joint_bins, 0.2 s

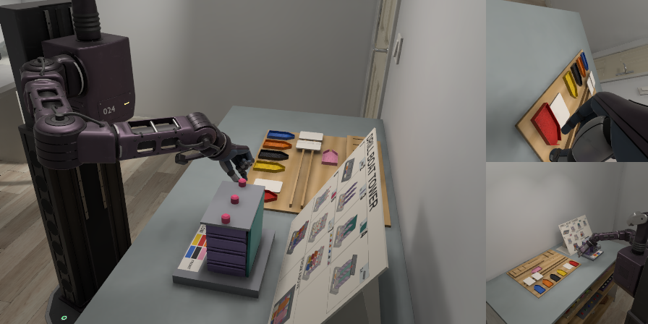R joints 85 35 -93 98 99 -42 -62, 523 13 900, 45 14 -88, -31 95 -1, 12, tips 13 22 105, 13 56 105, 6 36 62, -8 34 56, -18 33 50. Torso joints 600. Base. Camera 996 -731 1419, -47 74 -47, 84 54 1

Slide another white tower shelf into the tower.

127 107 128 112 128 124 135 38 128 128 128 128 128 128 128 128 128 128 128 128 128 128 128 128 128 128 128
